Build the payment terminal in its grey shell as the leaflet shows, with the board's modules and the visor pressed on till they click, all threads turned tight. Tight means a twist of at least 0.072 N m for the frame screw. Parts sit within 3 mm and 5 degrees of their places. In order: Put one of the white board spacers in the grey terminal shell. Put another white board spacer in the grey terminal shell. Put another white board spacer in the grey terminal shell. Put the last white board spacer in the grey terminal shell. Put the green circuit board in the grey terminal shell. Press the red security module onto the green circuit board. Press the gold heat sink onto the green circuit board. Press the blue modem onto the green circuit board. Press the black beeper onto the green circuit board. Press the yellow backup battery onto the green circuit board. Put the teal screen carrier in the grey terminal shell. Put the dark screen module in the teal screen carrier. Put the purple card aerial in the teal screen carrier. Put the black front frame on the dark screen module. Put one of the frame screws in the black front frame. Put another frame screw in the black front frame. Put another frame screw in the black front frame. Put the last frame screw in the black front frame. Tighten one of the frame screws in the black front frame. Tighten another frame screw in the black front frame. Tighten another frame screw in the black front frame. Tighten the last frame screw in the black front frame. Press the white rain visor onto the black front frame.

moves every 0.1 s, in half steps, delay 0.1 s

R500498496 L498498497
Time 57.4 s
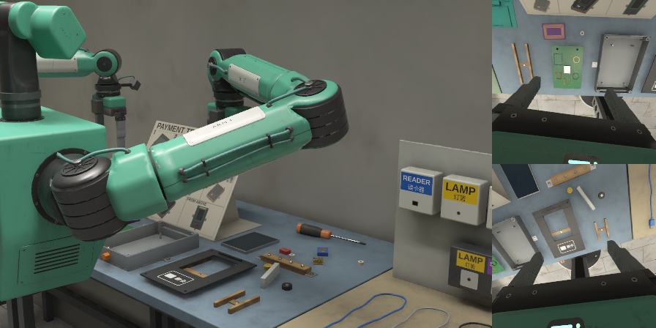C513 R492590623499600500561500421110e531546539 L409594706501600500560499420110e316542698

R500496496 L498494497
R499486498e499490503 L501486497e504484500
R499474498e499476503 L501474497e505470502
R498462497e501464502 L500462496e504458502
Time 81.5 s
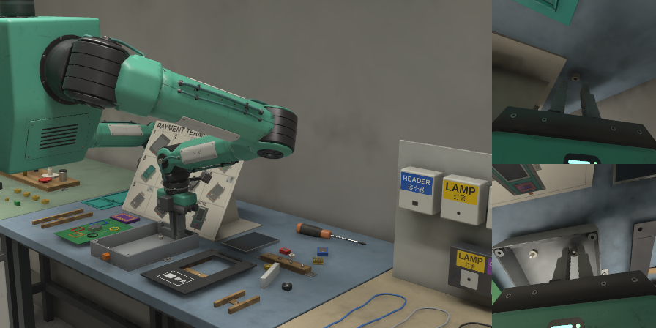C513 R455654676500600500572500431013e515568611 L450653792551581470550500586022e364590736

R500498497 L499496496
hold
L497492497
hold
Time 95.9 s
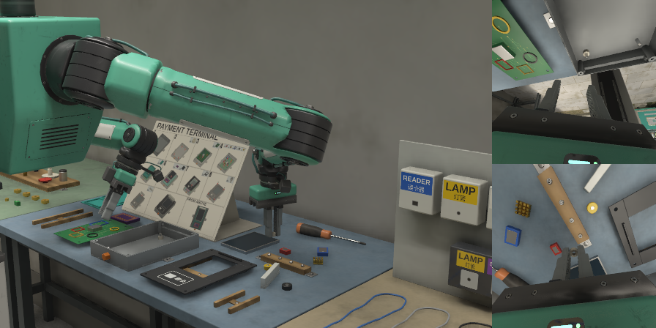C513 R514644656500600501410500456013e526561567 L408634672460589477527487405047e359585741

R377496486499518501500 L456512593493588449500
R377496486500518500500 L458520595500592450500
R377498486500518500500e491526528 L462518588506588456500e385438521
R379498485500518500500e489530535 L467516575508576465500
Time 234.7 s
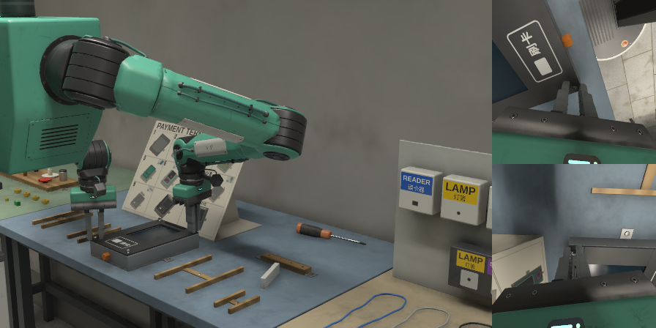C513 R466648676501600500439500421008e518567604 L405647663500600500406500467017e354588740

R497498500501628501500e489538483 L499500499501376499500
R497498500503624500500 L500500497501378499500
R497498500503624500500 L500500497501376499500
R497498500501624501500 L499498499500378500500e459546454
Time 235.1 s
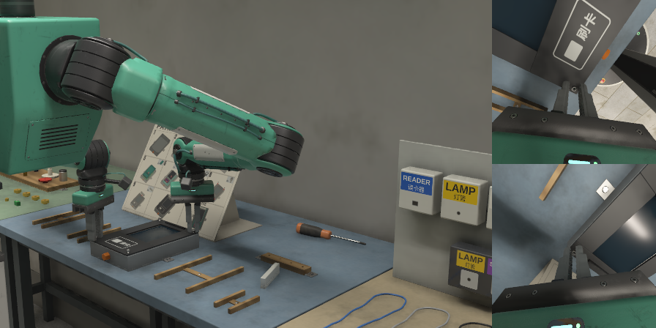C513 R465648676500600500400500499008e516575600 L405647663500600500468500405017e344600732

R497498500501624501500 L499498499499378499500
R499498499501624501500 L500500497501378499500
R499498499503624500500 L499500496501378499500
R499498499501626499500e478540488 L499498499501376499500e465546434
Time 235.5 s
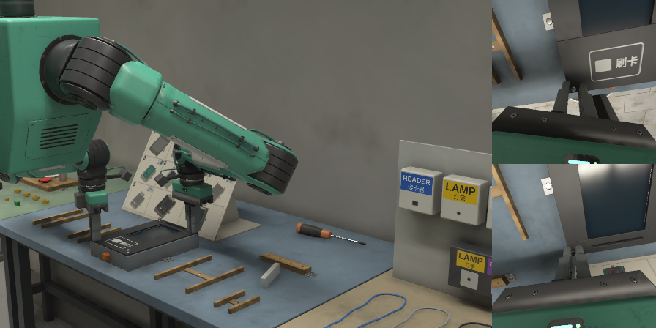C513 R465648676500600500437500578008e512584596 L405647663500600500554500416017e335610720

R499498499500624500500 L499498499501376499500
R499498499501624501500 L499498499501378499500
R500498497501626501500 L500500497500376500500e469540411
R500498497501610501510 L500500497500392500483
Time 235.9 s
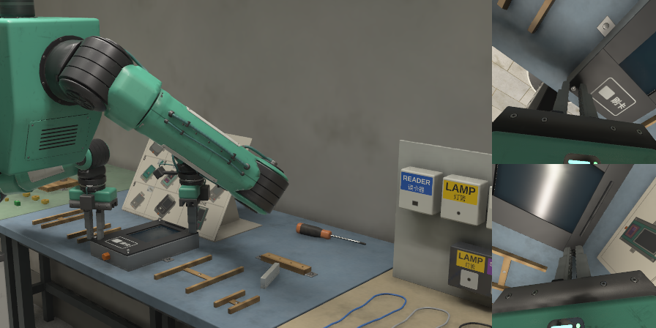C513 R465648676500600500522500598008e507593593 L405647663500600500599500489017e327620705

R500498497500526500500 L500500497501474499500
R500498497499434499500 L499498499501566499500e521478557
R501498501499384499500 L500498497500616500500
R500500500499376501500 L500498497500626500500
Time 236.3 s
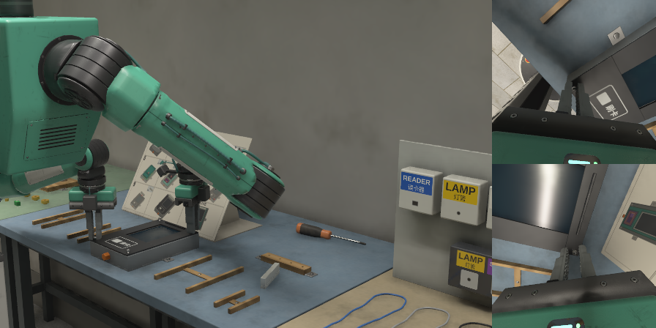C513 R465648676501600500521500598018e505595592 L405647663500600500599500490008e325622700

R499498499500376500500 L500498497500626500500e540450586
R499498496500376500500 L500498497500626500500
R497498497500376500500 L500498497500628500500
R499498499500378500500 L499498499500626500500
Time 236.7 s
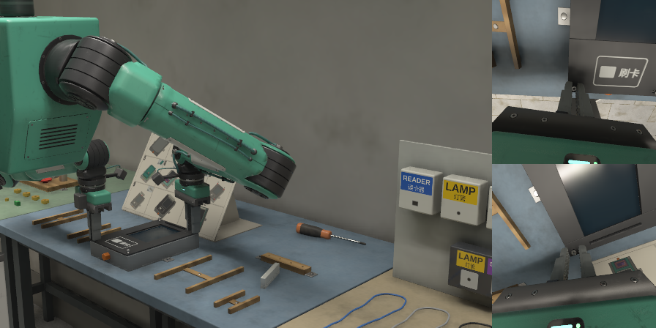C513 R465648676500600500436500577018e511586596 L405647663500600500553500415008e333612718

R499498499500378500500 L499498499500624500500
R500498497499374499500 L499498499500626500500e549444558
R499498499499376499500e516454523 L499498499500626500500
R499496499499378501500 L499500499500624500500
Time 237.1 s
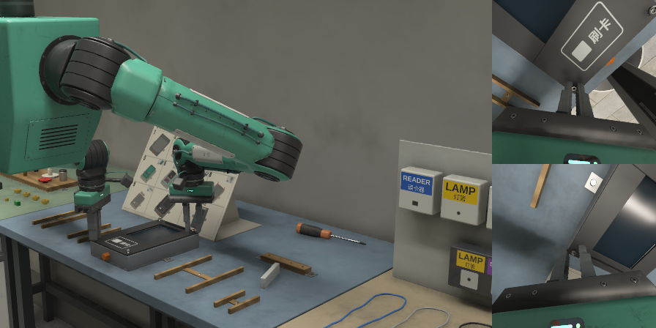C513 R465648676501600500400501498018e515577599 L405647663500600500466500406008e342602730

R499496499499376501500 L499500499501624501500
R499498499500376500500 L499500499501624501500
R499498499500376500500 L499500499500624500500
R499498499500376500500 L499500499499622501500
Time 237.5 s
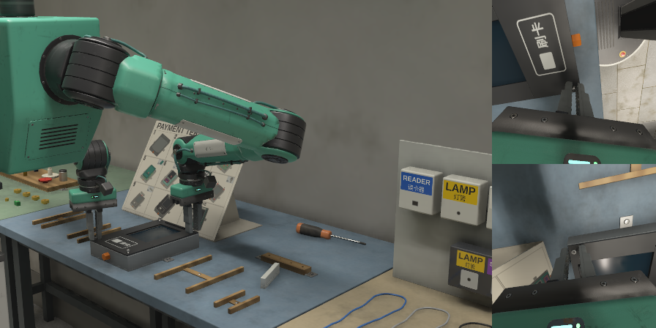C513 R465648676500600500439500421018e518569603 L405647663500600500405500468008e352590739

R499498499500376500500 L499500499501622501500
R499498499499376499500 L499500499501624501500
R499498499499376499500e504460524 L497500500500624500500
R497498500500376500500 L497500500499624501500
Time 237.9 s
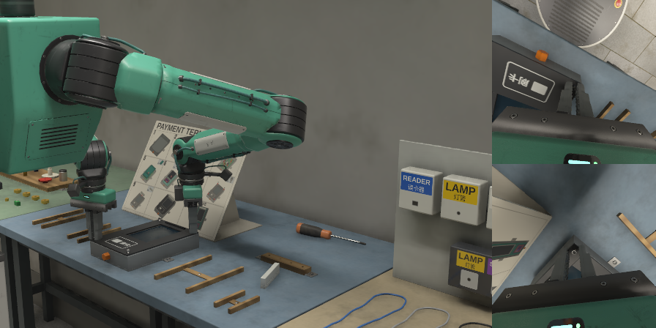C513 R465648676500600500525500403018e519562607 L405647663500600500416500555008e363579744

R497498500500378500500 L497498500501622501500
R497498497499376499500 L497498500501624501500
R499498499499374499500 L497498500501626501500
R499498499499376499500 L497498500500624500500
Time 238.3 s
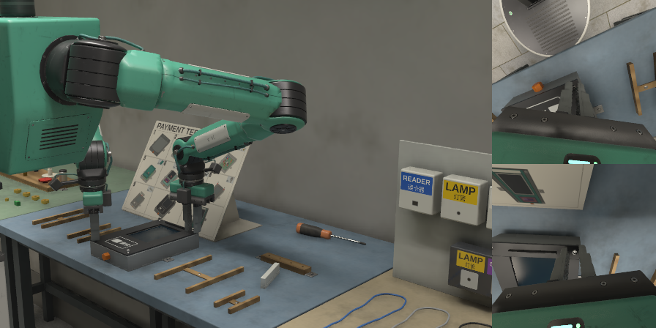C513 R465648676500600500591500459018e520554611 L405647663500600500490500599008e375565746

R499500499499376499500 L497498503500624500500
R497504500499386499500 L497498503501614501500
R497502500500428500500 L497498503501572501500
R499502499500472500500
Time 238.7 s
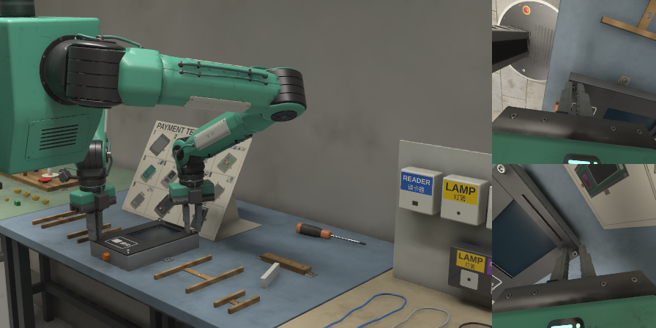C513 R465648676500600500592500540018e519548615 L405647663500600499568500574008e389550744

R499502499 L497498503501504501500
hold
hold
L497500500500500500500
hold
